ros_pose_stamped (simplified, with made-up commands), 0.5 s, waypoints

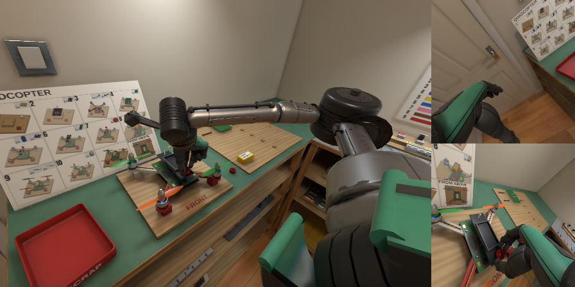R 444 -313 969, 0 1 -100, 51 -86 -1, 24, tips 15 27 124, 24 67 125, 6 66 125, -10 40 66, -22 40 59. L 432 286 1086, 1 0 -100, -100 1 -1, 96, tips 15 12 123, 21 -106 124, 4 -106 125, -13 -107 122, -28 -104 102. Base. Head -46 26. Camera 127 -66 1304, 56 -64 -52, -71 -70 10
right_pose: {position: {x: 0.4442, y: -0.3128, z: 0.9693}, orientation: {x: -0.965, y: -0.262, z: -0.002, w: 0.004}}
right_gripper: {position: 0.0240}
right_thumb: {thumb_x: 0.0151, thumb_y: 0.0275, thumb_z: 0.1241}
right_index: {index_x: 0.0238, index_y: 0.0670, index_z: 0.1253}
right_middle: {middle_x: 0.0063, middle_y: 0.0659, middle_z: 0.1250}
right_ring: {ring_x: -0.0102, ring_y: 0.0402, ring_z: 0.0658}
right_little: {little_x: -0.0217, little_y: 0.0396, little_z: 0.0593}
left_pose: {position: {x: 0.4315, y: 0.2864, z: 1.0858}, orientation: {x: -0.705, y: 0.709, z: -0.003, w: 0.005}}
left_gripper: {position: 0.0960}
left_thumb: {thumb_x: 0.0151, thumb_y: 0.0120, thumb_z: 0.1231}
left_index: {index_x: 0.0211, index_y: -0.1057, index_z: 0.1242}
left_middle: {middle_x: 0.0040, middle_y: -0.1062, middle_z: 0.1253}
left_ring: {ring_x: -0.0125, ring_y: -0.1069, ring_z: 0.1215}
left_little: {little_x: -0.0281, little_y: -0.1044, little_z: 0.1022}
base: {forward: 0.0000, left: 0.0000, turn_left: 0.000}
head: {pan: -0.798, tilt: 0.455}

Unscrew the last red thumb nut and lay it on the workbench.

right_pose: {position: {x: 0.4435, y: -0.3125, z: 0.9675}, orientation: {x: -0.964, y: -0.265, z: 0.003, w: 0.005}}
right_gripper: {position: 0.0020}
right_thumb: {thumb_x: 0.0169, thumb_y: 0.0479, thumb_z: 0.1183}
right_index: {index_x: 0.0225, index_y: 0.0551, index_z: 0.1228}
right_middle: {middle_x: 0.0058, middle_y: 0.0549, middle_z: 0.1217}
right_ring: {ring_x: -0.0102, ring_y: 0.0402, ring_z: 0.0628}
right_little: {little_x: -0.0207, little_y: 0.0396, little_z: 0.0563}
left_pose: {position: {x: 0.4318, y: 0.2863, z: 1.0854}, orientation: {x: -0.707, y: 0.707, z: 0.000, w: 0.000}}
base: {forward: 0.0000, left: 0.0001, turn_left: 0.000}
head: {pan: -0.796, tilt: 0.455}
